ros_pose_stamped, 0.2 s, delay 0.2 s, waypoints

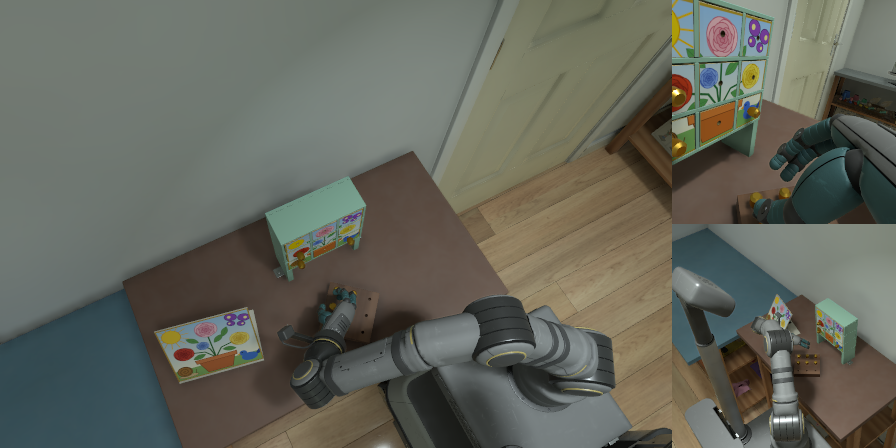R 378 329 109, 61 -3 -79, 17 -97 17, 26, tips 12 19 104, 20 59 105, 5 58 105. Base. Camera 144 461 1098, 35 -20 -91, -46 -89 2
pose: {position: {x: 0.3777, y: 0.3290, z: 0.1086}, orientation: {x: 0.941, y: 0.110, z: 0.316, w: 0.051}}
gripper: {position: 0.0264}
thumb: {thumb_x: 0.0122, thumb_y: 0.0195, thumb_z: 0.1043}
index: {index_x: 0.0200, index_y: 0.0586, index_z: 0.1049}
middle: {middle_x: 0.0049, middle_y: 0.0584, middle_z: 0.1047}
base: {forward: 0.0000, left: 0.0000, turn_left: 0.000}

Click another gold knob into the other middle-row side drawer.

pose: {position: {x: 0.3362, y: 0.3163, z: 0.0758}, orientation: {x: 0.991, y: 0.128, z: 0.039, w: 0.007}}
gripper: {position: 0.0269}
thumb: {thumb_x: 0.0122, thumb_y: 0.0194, thumb_z: 0.1043}
index: {index_x: 0.0198, index_y: 0.0592, index_z: 0.1050}
middle: {middle_x: 0.0049, middle_y: 0.0582, middle_z: 0.1046}
base: {forward: 0.0001, left: 0.0006, turn_left: 0.000}
